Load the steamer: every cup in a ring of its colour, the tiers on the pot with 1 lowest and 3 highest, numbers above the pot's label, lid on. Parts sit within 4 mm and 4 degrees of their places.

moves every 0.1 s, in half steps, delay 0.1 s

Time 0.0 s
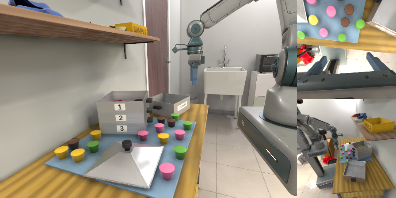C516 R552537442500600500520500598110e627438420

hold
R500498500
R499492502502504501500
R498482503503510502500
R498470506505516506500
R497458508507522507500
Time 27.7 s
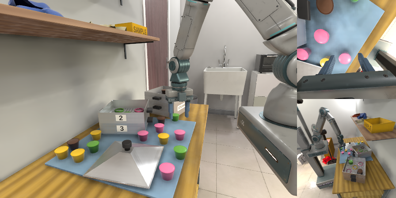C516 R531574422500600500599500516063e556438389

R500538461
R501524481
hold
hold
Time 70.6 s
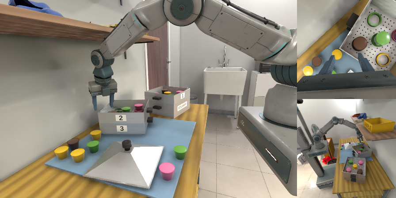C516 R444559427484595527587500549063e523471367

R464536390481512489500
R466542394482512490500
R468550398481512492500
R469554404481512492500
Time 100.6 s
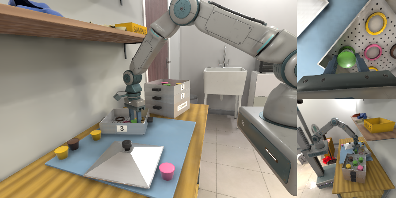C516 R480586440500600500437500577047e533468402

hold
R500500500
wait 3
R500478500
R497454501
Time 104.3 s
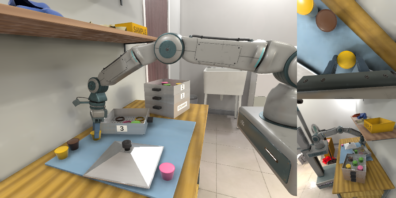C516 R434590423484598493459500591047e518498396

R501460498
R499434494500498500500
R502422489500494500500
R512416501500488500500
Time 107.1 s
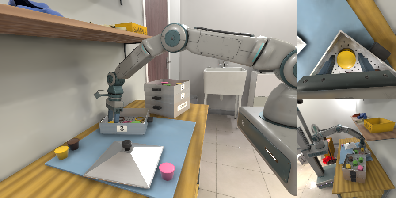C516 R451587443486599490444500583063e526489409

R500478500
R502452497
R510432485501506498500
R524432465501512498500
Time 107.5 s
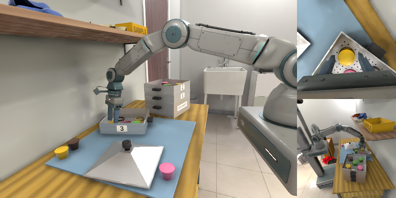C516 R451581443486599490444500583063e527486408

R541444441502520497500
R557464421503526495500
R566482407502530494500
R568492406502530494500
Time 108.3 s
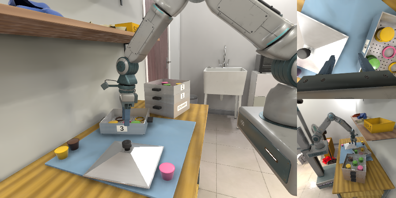C516 R473571410489599498478500598063e536453383

R568510406500528493500
R568510406500528493500
R568514406500530493500
R568516406499530494500
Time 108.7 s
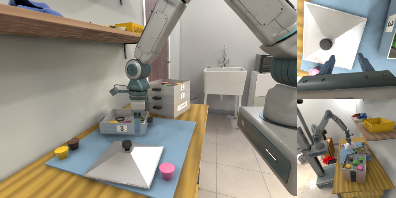C516 R487573390493600501499499600063e541446369

R566518405499530494500
R566518407499528494500
R561520411499528494500
R557522421499528494500
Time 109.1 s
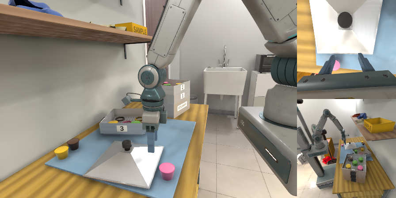C516 R500577370497600501520500598063e546443355

R547524435499524494500
R535524453499518494500
R517514475
hold
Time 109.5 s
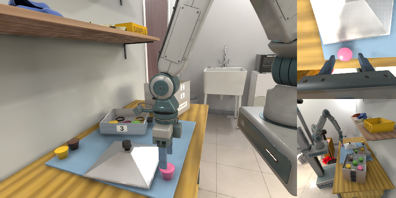C516 R509581358500600501536499593063e547444346

hold
hold
R497522498
R496544495499500502500
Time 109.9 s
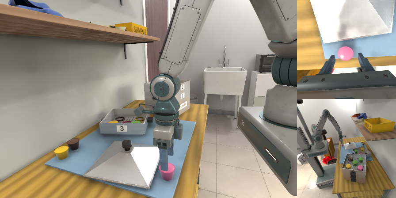C516 R509582357500600500536500593063e547444346

R497548498
R500532500
R500516500
hold
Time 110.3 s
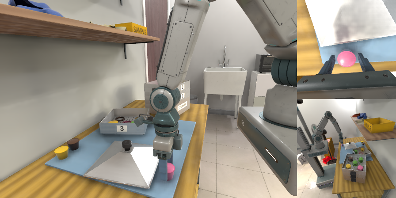C516 R509590357500600500536500593063e541449347

hold
R500498500500500500482
hold
R500500500
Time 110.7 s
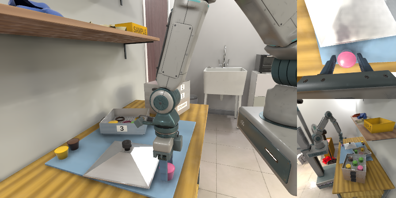C516 R508590357500600500536500593047e540450347

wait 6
R502502501
hold
hold
R500480500
R498458506
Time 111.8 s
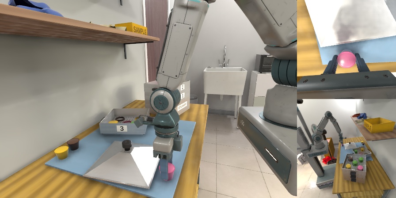C516 R508590357499600500536500593047e540450348

R486446531
R473452564e516480523
R460460589e501490537
R456466599e493498546
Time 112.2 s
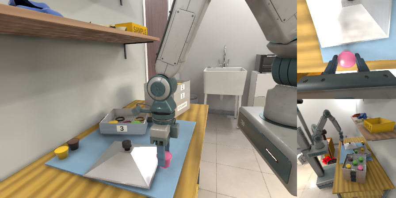C516 R506581363500600500535500593047e545445349

R456470603e486504551
R454474605e482508551
R454476605e479512551
R454478605e479518551
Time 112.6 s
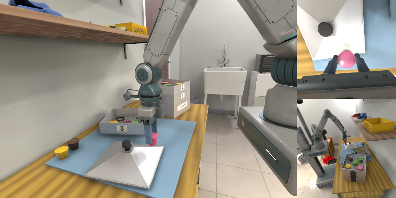C516 R497575384500600500536500593047e543445359

R453480606e476522552
R453484606e475526553
R453484606e474530555
R455486607e474536555
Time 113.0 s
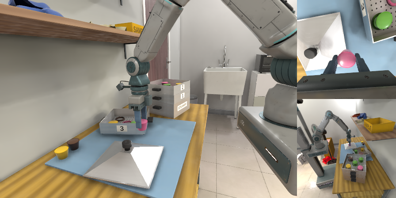C516 R488570406500600500536500593047e538449370

R453488606500502500500e473542557
R453492606e472548561
R453496606e473554564
R453500606e475560565
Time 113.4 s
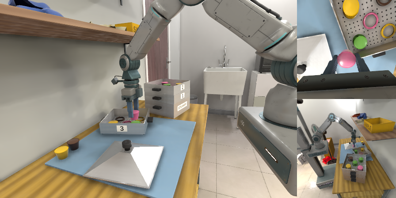C516 R479568429500600500536500593047e533458382

R455506600e475566565
R459512591e478570563
R470520572e484564552
R478524550
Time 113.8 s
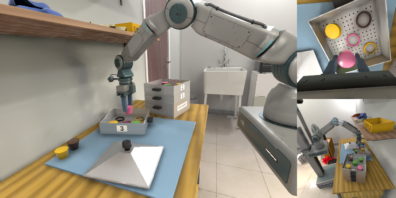C516 R470569449501600500536500593047e528471396

R487514525501500503500
hold
hold
R500500500
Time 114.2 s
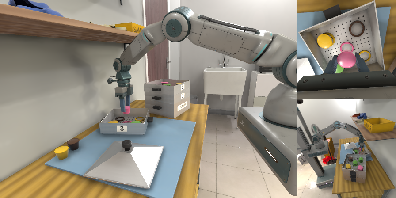C516 R467572456500600500536500593047e526478401

hold
R502504501
R502526501
R501552503
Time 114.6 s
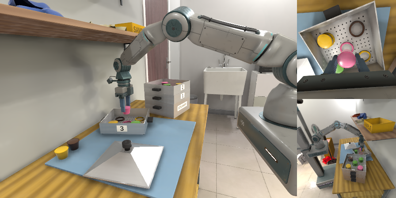C516 R467572456500600500536500593047e526478401

R501568503
R502564501500498500500
R500546500
R498526499500500500516
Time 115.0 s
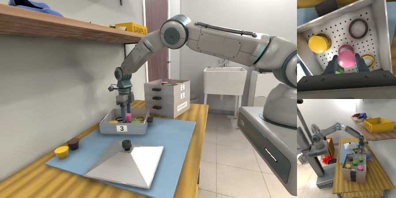C516 R467584457500600500536500593047e525485403

hold
hold
R500500500
hold
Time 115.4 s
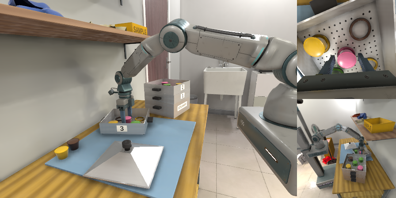C516 R467588457500600500536500593063e524487404

hold
R500480500
R498458499
R488440489502504504500
R475440476503510507500
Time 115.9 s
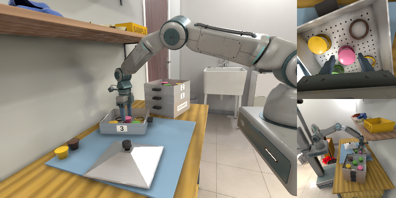C516 R467582457499600500536500593063e525485403

R455454452505516511500
R436472434507522515500
R424488423509524516500
R423496422509524516500
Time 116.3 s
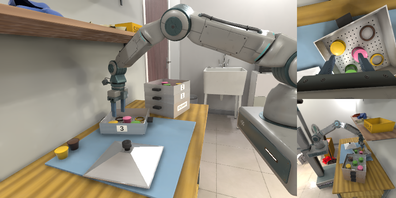C516 R456574446491599505548500588063e524478395

R423498425510524514500e475516427
R424500423510524514500
R424504423511524515500
R426508424511524515500
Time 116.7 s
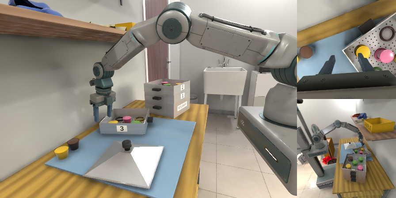C516 R440574430483598514562500578063e519481381

R426510427513524514500
R426512427514524512500
R432516433514524512500
R439518441514524512500
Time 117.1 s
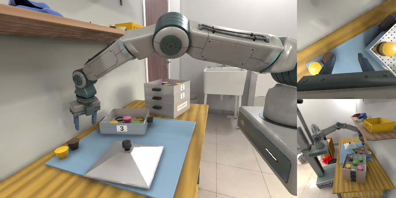C516 R425576415477594526575500567063e515491368

R454522454512520511500
R467522467509514508500
R483514483504508505500
hold
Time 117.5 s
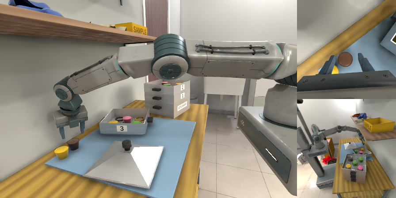C516 R416580407475590536583500556063e512505362

hold
hold
R500522500
R499544497
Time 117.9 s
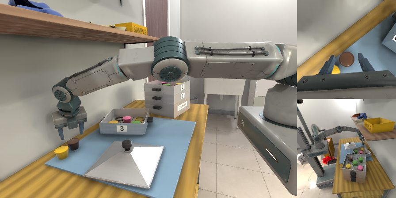C516 R415580406475590536583500556063e512506362

R501550498501500498500
R500534500
R502516501
hold
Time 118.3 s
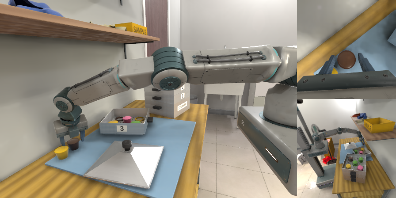C516 R415589406476590537583499556063e512513363

R500500500
R500500500500500500483
hold
hold
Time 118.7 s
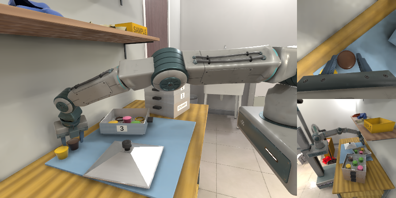C516 R415589406476590536583500556048e512513363

R500498500500500500497
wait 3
R500478500
R501456506
R513442526
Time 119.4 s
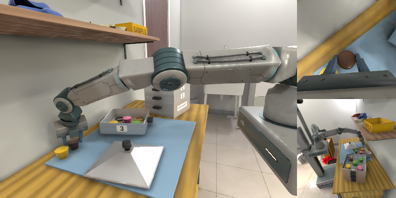C516 R415588406476590537583499556047e512512363

R530444552500498500500
R541448574
R547452586500496500500e513426516
R552458594e513436526
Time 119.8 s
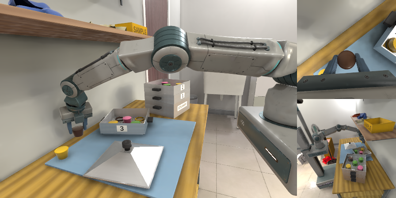C516 R420576415475590536582500557047e513498362

R551462596500496500500
R551466596
R552470597500496500500
R554476598
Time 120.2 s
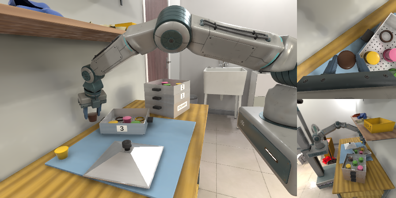C516 R431569435474590536581500559047e517486370

R553482600500496500500
R553490600
R553496600500496500500
R550508593
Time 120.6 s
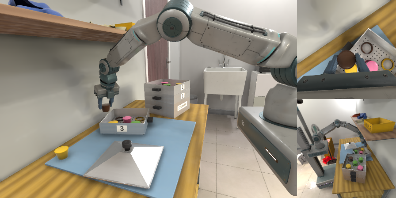C516 R442565455473590535579500561047e521478382

R545520582500498500500
R533532562500498500500
R522532539500498500500
R511522520
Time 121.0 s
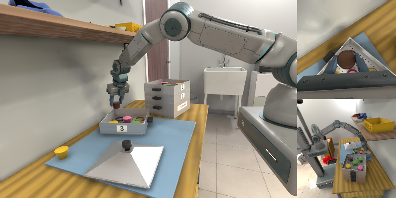C516 R452568472473590534578500563047e524478395

hold
hold
hold
hold
R503526499
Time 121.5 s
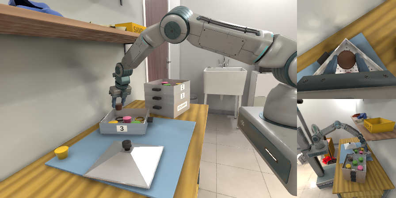C516 R453571474473590534578500563047e524480397

R503554499
R503572499e485542507
R500566500e488540506
R501546498e491530506
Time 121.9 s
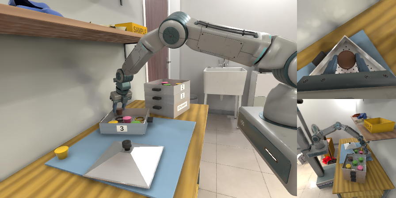C516 R454580474473590534578500563047e523484398

R500526500500498500516e497516505
R500508500e499506502
hold
hold
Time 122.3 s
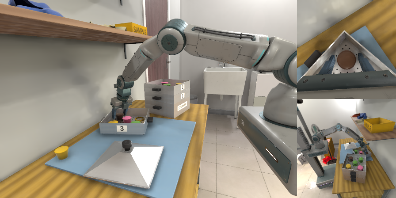C516 R454587474472590534577500564063e522489399

hold
hold
hold
R500478500
R498454496
